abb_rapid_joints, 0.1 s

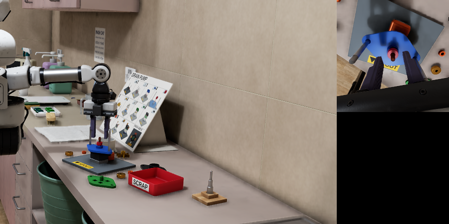R joints -86 106 78 109 71 95 -76, 635 214 1025, 1 0 -100, 77 -64 1, 36. Torso joints 615. Base. Camera -60 -1390 1434, 51 84 -18, 86 -51 6
MoveAbsJ [-86.2,106.0,77.9,109.5,70.8,95.1,-76.4], vmax, fine, tool0;
g_MoveTo 35.7;
Set_torso [614.6];
Set_base [0.0,0.0,0.0];

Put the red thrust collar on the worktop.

MoveAbsJ [-86.4,105.0,79.3,110.5,72.2,93.9,-76.7], vmax, fine, tool0;
